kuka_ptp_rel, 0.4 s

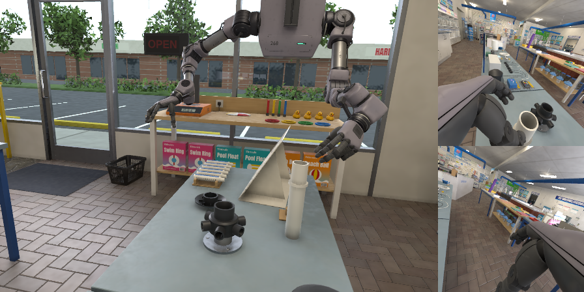R joints -51 58 106 -37 -39 133, 323 -525 284, 38 0 -93, 65 -71 27, 96, tips 15 -12 123, 26 105 124, 5 106 125, -16 106 122, -40 102 103. L joints 26 -2 71 41 -58 6, 637 107 287, 0 -71 -70, -100 0 0, 63, tips 15 -8 124, 24 -86 125, 5 -86 125, -11 -40 66, -27 -38 59. Torso joints 672. Base. Camera 1478 -31 497, -95 -19 -25, -20 98 4

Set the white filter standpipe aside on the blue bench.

R: PTP_REL {A1 -0.08, A2 0.17, A3 -0.02, A4 -0.02, A5 -0.03, A6 0.19}
L: PTP_REL {A1 0.01, A2 -0.62, A3 -1.07, A4 -0.23, A5 0.94, A6 -0.62}
L: GRIP(62.7)
